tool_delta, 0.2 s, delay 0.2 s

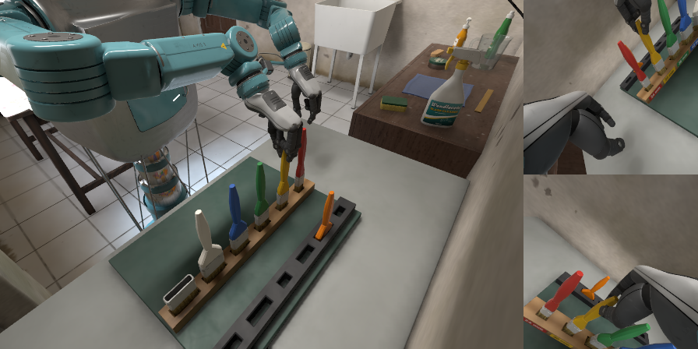R 40 356 459, 6 100 -7, 70 -9 -71, 0, tips 17 37 123, 16 58 125, 7 45 63. L 112 403 693, 0 100 0, -65 0 76, 14, tips 15 -26 124, 15 -68 125, 6 -43 74. Base. Camera 562, -2 67 75, 100 3 0

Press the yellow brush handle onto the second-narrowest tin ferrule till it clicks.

R498499494502499500500t503535481i508463478m500500499 L500498501500500500501t500500500i500500500m500500500
